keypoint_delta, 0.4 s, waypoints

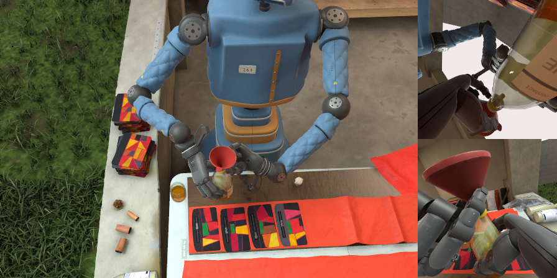R 23 1128 640, 75 65 -11, -15 0 -99, 60, tips 17 8 125, 27 83 124, 6 86 124, -16 83 121. L 23 1009 646, -60 -55 -58, 55 25 -80, 27, tips 17 -16 123, 26 -76 125, 6 -44 75, -13 -40 67. Camera 1283, -2 81 59, 100 2 0

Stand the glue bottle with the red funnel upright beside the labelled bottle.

R500499500497501486502500514t502530497i501485499m500489498r497497500 L501500501t500501500i500499500m500500500r500500499
